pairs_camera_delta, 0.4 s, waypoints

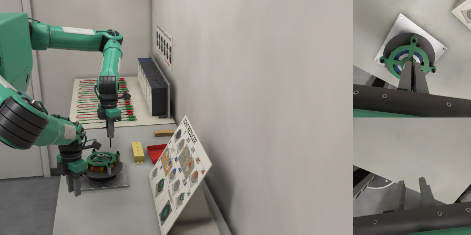R -342 243 1340, -2 93 37, 74 26 -62, 26. L -266 69 1615, -2 93 37, 58 31 -75, 5. Base. Camera 843, 1 -93 -37

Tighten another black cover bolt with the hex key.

R: position x=+0 y=+0 z=+0 | L: position x=+19 y=-1 z=+12 rotation rx=+0.3 ry=-24.2 rz=-9.9 grip=-4 | base forward=+0 left=+0 turn_left=+0.0
